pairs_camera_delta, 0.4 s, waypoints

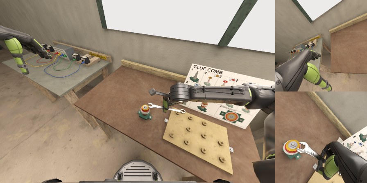R 157 102 548, -5 80 59, 21 -57 79, 5, tips 18 32 107, 18 60 109, 7 44 65, -10 42 58, -22 41 52. L -390 -113 358, 0 70 72, 0 72 -70, 96, tips 15 12 123, 21 -106 124, 4 -106 125, -13 -107 122, -28 -104 102. Base. Head 0 46. Camera 561, 0 -69 -72

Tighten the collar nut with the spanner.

R: position x=-7 y=+8 z=+8 rotation rx=+7.8 ry=+2.6 rz=+0.1 grip=-5 thumb thumb_x=+0 thumb_y=+2 thumb_z=-2 index index_x=+1 index_y=-4 index_z=-2 middle middle_x=+0 middle_y=+0 middle_z=+0 ring ring_x=+0 ring_y=+0 ring_z=+0 little little_x=+0 little_y=+0 little_z=+1 | L: position x=+0 y=+0 z=+0 rotation rx=+0.0 ry=+0.1 rz=-0.1 | base forward=+0 left=+0 turn_left=+0.0
